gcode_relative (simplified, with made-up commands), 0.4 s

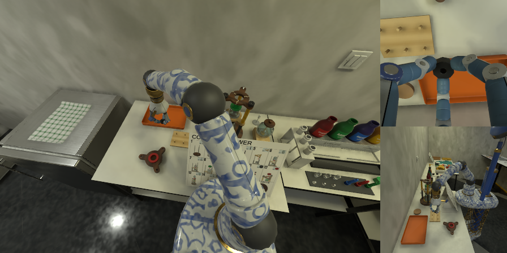R 471 375 184, -1 0 -100, 57 82 0, 21, tips 0 -19 146, 16 9 146, -17 9 146. Base. Head 8 53. Camera 13 162 774, 59 8 -80, 14 -99 0

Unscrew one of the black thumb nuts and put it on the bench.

G91 G1 X3.6 Y29.0 Z-84.8 A-0.2 B0.2 C-17.2 S6.6
